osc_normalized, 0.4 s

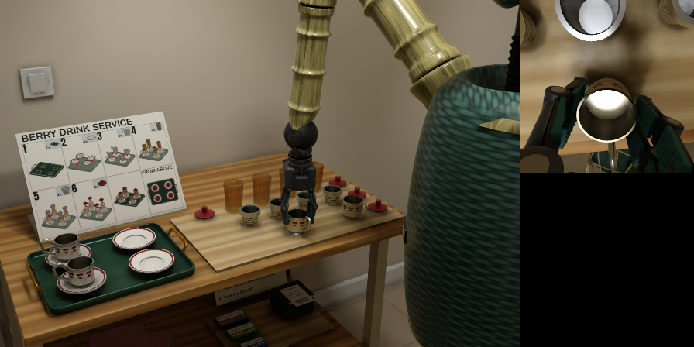R 454 -458 61, 1 0 -100, -96 -27 -1, 56. Base. Camera 269 997 809, 18 -90 -39, -98 -19 0

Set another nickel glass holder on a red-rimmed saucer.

[0.183, 0.068, 0.252, -0.009, 0.000, 0.196, 0.10, 0.000, 0.000, 0.000]
